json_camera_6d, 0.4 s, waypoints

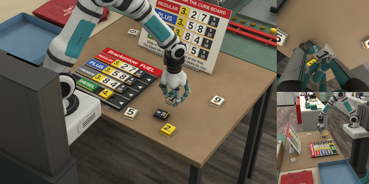R 141 27 1867, 3 76 65, 78 39 -49, 42, tips 0 -27 147, -20 7 93, 16 25 148, -17 25 148, 13 4 121. Base. Camera 1280, 0 -78 -63
{"arm": {"position": [0.141, 0.027, 1.867], "rotation": [0.629, -0.518, 0.579, 0.777, 0.395, -0.490], "gripper": 0.042, "thumb": [0.000, -0.027, 0.147], "index": [-0.020, 0.007, 0.093], "middle": [0.016, 0.025, 0.148], "ring": [-0.017, 0.025, 0.148], "little": [0.013, 0.004, 0.121]}, "base": [0.000, 0.000, 0.000]}

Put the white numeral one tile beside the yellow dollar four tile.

{"arm": {"position": [-0.020, 0.011, 1.903], "rotation": [0.603, -0.547, 0.582, 0.797, 0.374, -0.474], "gripper": 0.027, "thumb": [0.000, -0.005, 0.135], "index": [-0.020, 0.006, 0.093], "middle": [0.012, 0.006, 0.140], "ring": [-0.012, 0.006, 0.140], "little": [0.014, 0.005, 0.119]}, "base": [0.000, 0.000, 0.000]}
